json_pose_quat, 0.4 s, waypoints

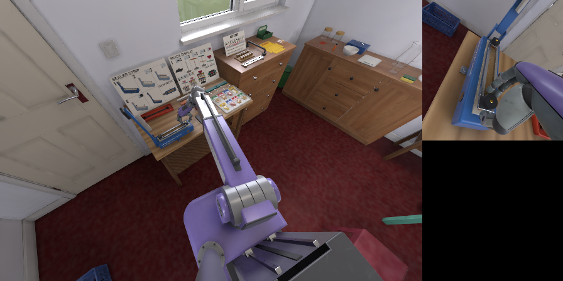R 675 25 87, 1 -1 -100, 7 100 -1, 34, tips 15 23 122, 24 71 122, 6 72 123, -9 31 79, -18 32 70. Base. Camera 20 141 831, 49 -23 -84, -43 -90 0
{"arm": {"position": [0.675, 0.025, 0.087], "rotation": [0.005, 0.036, 0.999, -0.004], "gripper": 0.034, "thumb": [0.015, 0.023, 0.122], "index": [0.024, 0.071, 0.122], "middle": [0.006, 0.072, 0.123], "ring": [-0.009, 0.031, 0.079], "little": [-0.018, 0.032, 0.070]}, "base": [0.000, 0.000, 0.000]}

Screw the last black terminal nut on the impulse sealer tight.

{"arm": {"position": [0.676, 0.024, 0.087], "rotation": [0.001, -0.326, 0.945, 0.002], "gripper": 0.026, "thumb": [0.015, 0.029, 0.122], "index": [0.024, 0.070, 0.122], "middle": [0.006, 0.066, 0.123], "ring": [-0.009, 0.031, 0.077], "little": [-0.018, 0.033, 0.071]}}
